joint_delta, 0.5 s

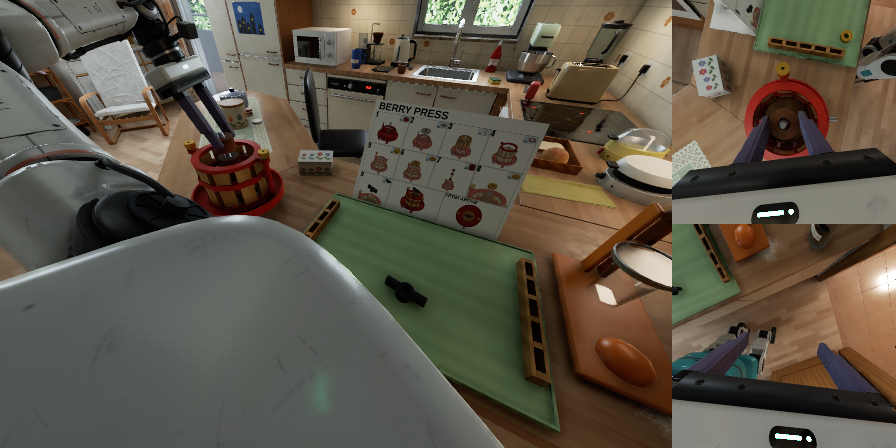R joints -12 130 47 106 137 -102 43, 330 -280 347, 0 0 -100, 0 -100 0, 128. L joints 50 123 -59 64 -50 96 -89, 176 703 220, 26 -21 -94, -63 -77 0, 52. Torso joints 398. Base. Head 58 44. Camera 114 70 471, 38 61 -69, 85 -53 0

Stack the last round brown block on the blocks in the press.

L519497462516499473495511 B500500500 E499500
